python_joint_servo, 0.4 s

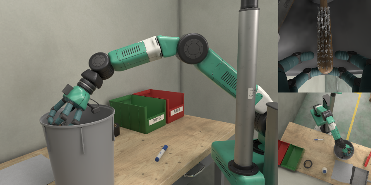R joints -88 41 64 38 41 -145, -18 735 242, -38 61 -70, -85 -53 0, 38, tips 18 -27 131, 18 27 132, -18 13 131, -18 -13 131. Torso joints 801. Camera -724 483 488, 98 -3 -21, -4 -100 -6
arm.servo_j([-1.541, 0.713, 1.121, 0.656, 0.712, -2.534])
arm.gripper.move(0.038)
arm.move_thumb(0.018, -0.027, 0.131)
arm.move_index(0.018, 0.027, 0.132)
arm.move_middle(-0.018, 0.013, 0.131)
arm.move_ring(-0.018, -0.013, 0.131)
torso.move(0.801)

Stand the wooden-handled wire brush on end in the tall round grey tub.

arm.servo_j([-1.536, 0.697, 1.120, 0.649, 0.729, -2.525])
arm.gripper.move(0.037)
arm.move_thumb(0.018, -0.027, 0.130)
arm.move_index(0.018, 0.027, 0.131)
arm.move_middle(-0.018, 0.027, 0.130)
arm.move_ring(-0.018, -0.026, 0.131)
